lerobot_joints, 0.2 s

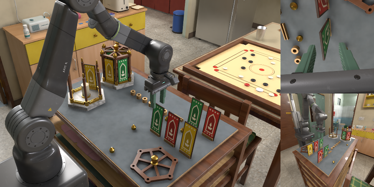R joints 3 36 88 0 56 88, 543 -88 175, 0 0 -100, -100 1 0, 42. Torso joints 505. Base. Camera -136 -717 830, 57 61 -55, 74 -68 0
{"j1.pos": 2.7, "j2.pos": 36.3, "j3.pos": 87.6, "j4.pos": -0.1, "j5.pos": 56.0, "j6.pos": 88.1, "grip.pos": 38, "t1.pos": 504.7, "forward.pos": 0.0, "left.pos": 0.0, "turn_left.pos": 0.0}

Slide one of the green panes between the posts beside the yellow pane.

{"j1.pos": 2.6, "j2.pos": 37.6, "j3.pos": 88.6, "j4.pos": -0.1, "j5.pos": 53.7, "j6.pos": 88.2, "grip.pos": 38, "t1.pos": 504.7, "forward.pos": 0.0, "left.pos": 0.2, "turn_left.pos": 0.0}
